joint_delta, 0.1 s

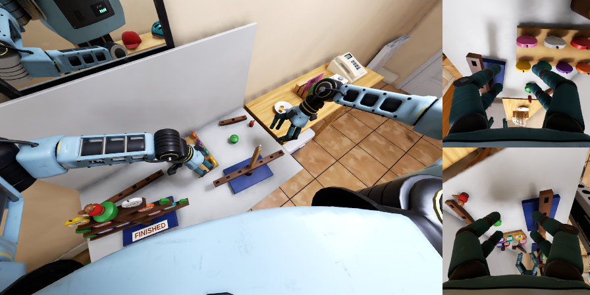R joints 91 83 -112 102 -68 62 10, 413 -341 150, 1 42 -91, -100 2 -1, 49, tips 19 -33 131, 19 32 131, -19 33 131, -19 -32 131. L joints 79 33 -106 119 -117 56 115, 367 -6 126, 12 -35 -93, 93 38 -2, 48, tips 19 32 131, 19 -32 131, -19 -32 131, -19 32 131. Torso joints 779. Base. Head -14 60. Camera 118 -18 662, 48 -12 -87, -24 -97 0

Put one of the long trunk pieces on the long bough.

R500500500500499500500501t500500500i500500500m500500500r500500500 L495613488510511448406501t500500500i500500500m500500500r500501500 B500500500
